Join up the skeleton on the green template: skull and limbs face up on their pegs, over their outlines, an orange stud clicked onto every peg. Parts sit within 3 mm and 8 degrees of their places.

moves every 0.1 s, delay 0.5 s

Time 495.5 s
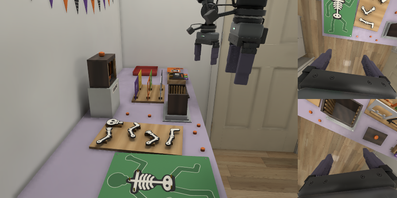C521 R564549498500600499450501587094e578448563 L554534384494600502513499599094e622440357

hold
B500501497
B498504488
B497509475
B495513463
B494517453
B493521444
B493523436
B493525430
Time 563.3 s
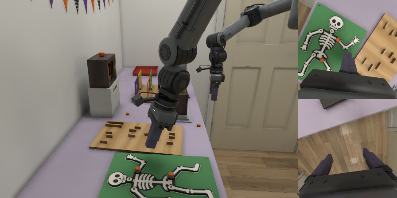C521 R586602524499600499519501598094e639501564 L502589392469595494480500598006e544456369

L542501550501515500500
L541503549501515500500
L538507547500514500500
L529513537500511500500
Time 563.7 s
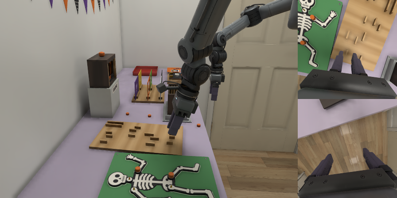C521 R586602524499600499519501598094e639501564 L520589414469595501504500600028e543461368

L520518525500508500500
L510516511
L503510503
L500505499
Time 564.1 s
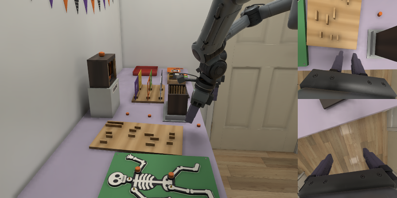C521 R586602524499600499519501598094e639501564 L536590434470595508525500597028e544480367

hold
L500501500
hold
hold
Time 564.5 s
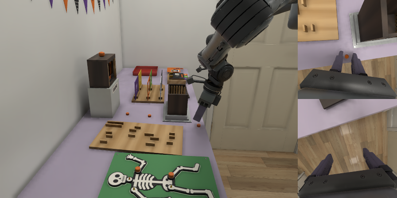C521 R586602524499600499519501598094e639501564 L548596448471595512539500592028e547499370

hold
L500505500
L500510500
L500512500
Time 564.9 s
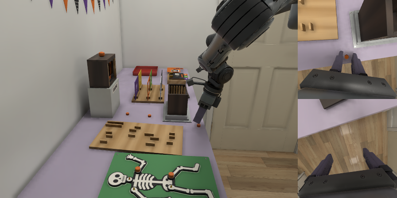C521 R586602524499600499519501598094e639501564 L548598448471595512539500592028e547499370

L500510500
L500507500
hold
L500501500
hold
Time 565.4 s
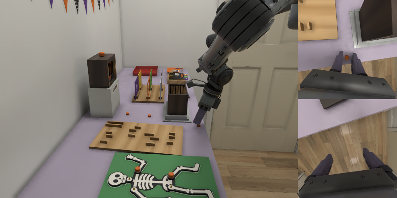C521 R586602524499600499519501598094e639501564 L548599448471595512539500592028e548501370

L500500500500500500472
hold
L500500500
hold
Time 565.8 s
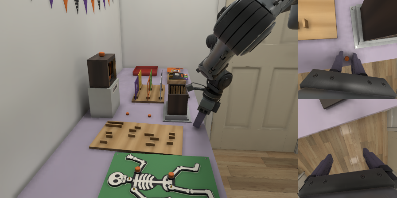C521 R586602524499600499519501598094e639501564 L548603448471595512539500592028e549502370

hold
hold
hold
hold
L500495500
